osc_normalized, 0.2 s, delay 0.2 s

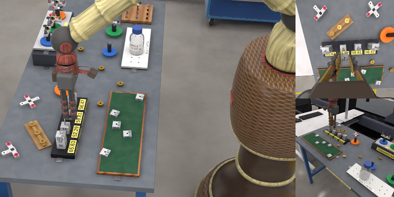R 766 194 115, -1 0 -100, -5 -100 0, 27. Camera 529 1379 1231, -1 -75 -66, -100 -3 4

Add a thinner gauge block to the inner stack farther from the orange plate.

[0.018, 0.003, -0.019, 0.000, 0.000, 0.000, 0.73]
